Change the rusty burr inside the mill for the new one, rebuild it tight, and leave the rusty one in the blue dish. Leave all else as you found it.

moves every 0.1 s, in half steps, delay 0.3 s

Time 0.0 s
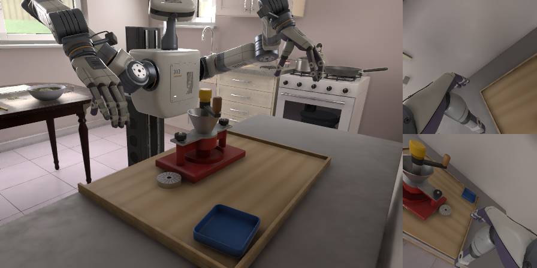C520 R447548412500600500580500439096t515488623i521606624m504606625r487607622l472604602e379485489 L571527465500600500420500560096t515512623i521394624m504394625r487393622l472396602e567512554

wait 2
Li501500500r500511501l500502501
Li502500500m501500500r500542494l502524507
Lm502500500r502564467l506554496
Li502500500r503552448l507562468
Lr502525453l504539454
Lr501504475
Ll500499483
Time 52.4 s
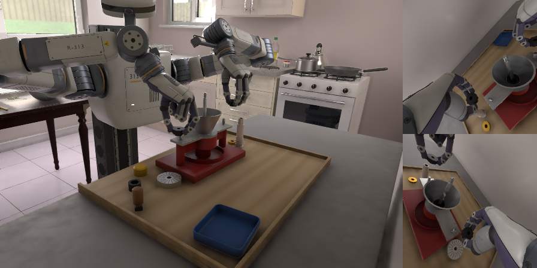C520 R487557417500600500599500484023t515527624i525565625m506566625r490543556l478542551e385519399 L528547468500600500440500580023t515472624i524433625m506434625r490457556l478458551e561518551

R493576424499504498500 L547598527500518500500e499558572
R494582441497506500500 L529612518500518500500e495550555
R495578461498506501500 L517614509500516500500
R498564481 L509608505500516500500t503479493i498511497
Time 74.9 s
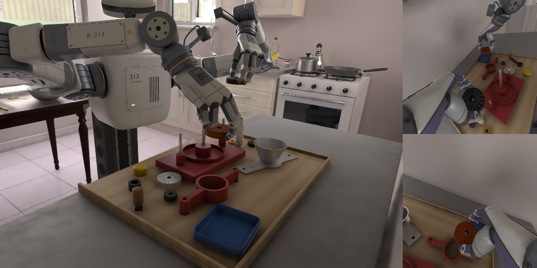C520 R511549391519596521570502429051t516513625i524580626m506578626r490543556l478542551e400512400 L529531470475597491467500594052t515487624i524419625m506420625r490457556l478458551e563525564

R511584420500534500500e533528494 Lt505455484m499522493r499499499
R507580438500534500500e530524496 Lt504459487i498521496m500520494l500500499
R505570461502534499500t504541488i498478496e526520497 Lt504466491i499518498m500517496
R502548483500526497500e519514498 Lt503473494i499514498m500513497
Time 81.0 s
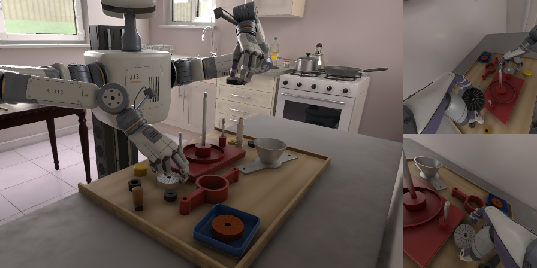C520 R482584411513597522587500450070t515504624i524589625m506590625r490541566l478539559e372528401 L529531470475597491467500594051t515486624i524420625m506421625r490457557l478458552e563525564

R500506500 Lt503470493i499515498m500515496
Ri500494500m500489500 Lt502478496i499511499m500511497
R500502500t500499500m500501500 Lt501483497i500509499m500509498
Rt501508499i499496500m500497499r500500499l501500499 Lt501487498i500507499m500507498
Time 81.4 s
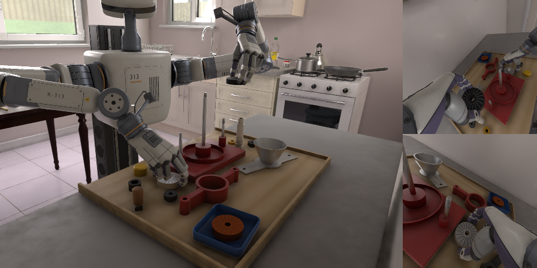C520 R482586411513597522587500450059t515510624i524583625m506584625r490541566l478539559e373529400 L529531470475597491467500594051t515486625i524419626m506420625r490457556l478458551e563525564

Rt501518498i499491499m500493498r500500497l501500497
Rt502524496i499488499m500489498 Lt501480497i499510499m500510498
Rr500500497 Lt502468493i498516498m499515496r500500501l501500501
R500492500t501524496i499487499m500488498r500500497l501500498 Lt504454485i498523496m499522493
R500478500l501501498 Lt505453484i498524495m499523493
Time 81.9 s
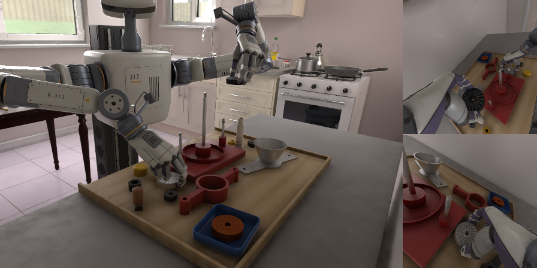C520 R482587411513597522587500450052t515513624i524580625m506581625r490541564l479539558e373529400 L529531470475597491467500594052t515487624i524419625m506420625r490457556l478458551e563525564

R501450502500498500500r500500497l501501498 Lt505455484i498523495m500522493r500500499
R502420503500492500500t502524496l500500498 Lt504458487i498522496m500521494l500500499
R506394508500488500500i499488498r500501497l500500498e502464506 Lt504463490i499519497m500518495
R510384515500486500500e509458505 Lt503470493i499515498m500515496
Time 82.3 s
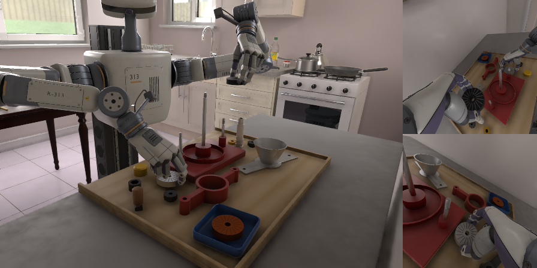C520 R482585411513597522587500450051t514513624i524579626m507580625r490540561l479540555e373528400 L529531470475597491467500594050t515486624i524420625m506421625r490457557l478458552e563525564

R517382525500486500500e521454504 Lt502478496i499511499m500511498
R522388534500486500500t503524496r500501498l500501499e528454503 Lt502483497i499508499m500509498
R529392543500486500500e538450503 Lt501487499i499507500m499507499
R534398552500484500500e547448504 Lt501486498i499507499
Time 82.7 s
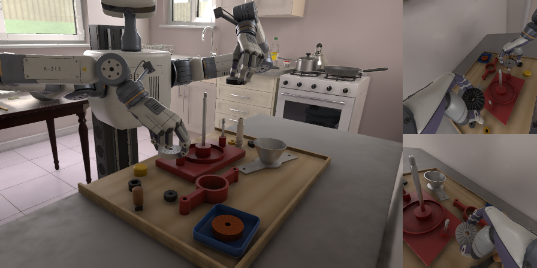C520 R483565413511597523590500457051t514513624i524579626m507580625r490541558l479540553e373522401 L529531470475597491467500594051t515486625i524420626m506420625r490457556l478458551e563524564

R540406560502484499500m499488497r499501499l500501499e555448505 Lt502479497i499510499m500510498
R545414566502486499500e560446508 Lt503467492i499516497m500515496r500500501l501500501
R550424573500486500500e568446512 Lt505454484i498523495m500522493
R555436579500486500500e574448516 Lt505453484i498524495m499523493
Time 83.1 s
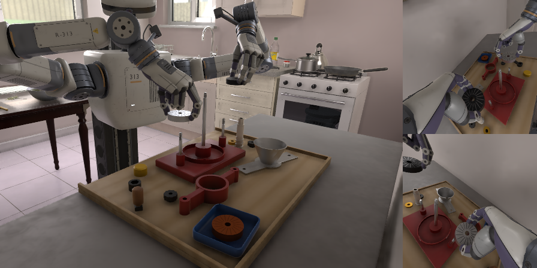C520 R489544422508597524594500467051t515513624i524579625m507580625r490542556l479541552e380513402 L529531470475597491467500594052t515487625i524419626m506420625r490457556l478458551e563525564

R551458577500486500500 Lt504456485i498523496m499522493r499500499
R543482563500486500500 Lt504460487i498521496m499520494l500500499
R527506540500490500500 Lt503466491i499517497m500517495
R511520517502494499500 Lt502474495i499513498m500513497r500499499
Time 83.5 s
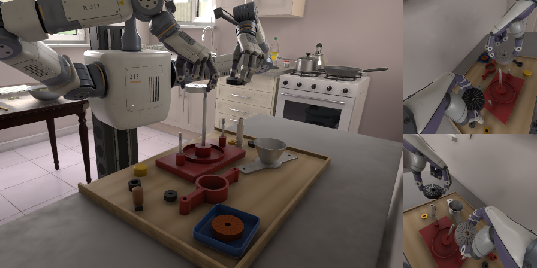C520 R499530437506597525597500476051t515513624i524579625m506580625r490543556l478542551e393502404 L529531470475597491467500594050t515486625i524420625m506421625r490457557l479458552e563525564

R501522504 Lt501481497i500510499m500510498
Lt501485498i500508499m500508498
Lt501487499i500506500m500506499
Lt501484498i499507499m500507498
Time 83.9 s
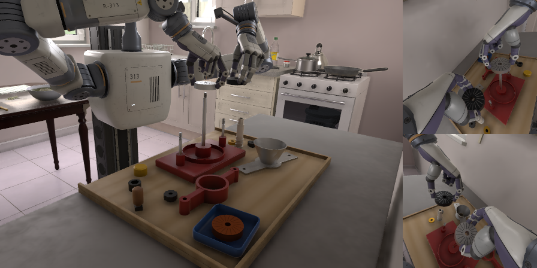C520 R504532444504597525598500482051t515513624i524579625m506580625r490543556l478542551e402500406 L529531470475597491467500594051t515486625i524419626m506420625r490457556l478458551e563524564

Lt502475495i499511498m500511497r500501501l500500501
Lt503462490i498518497m500517495
Lt504453484i498523496m500522493
Lm499523493
